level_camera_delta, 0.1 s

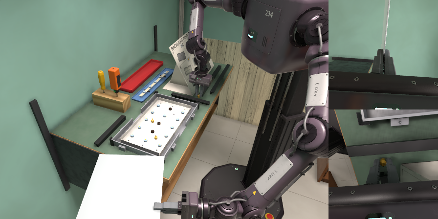R 184 718 1114, 0 100 0, -90 0 44, 13. L -26 686 422, -100 0 5, 0 -100 0, 1. Base. Camera 755, -1 59 81, 100 1 0

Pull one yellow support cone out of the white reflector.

R500518499500500500487 L500499500500500501499 B500500500
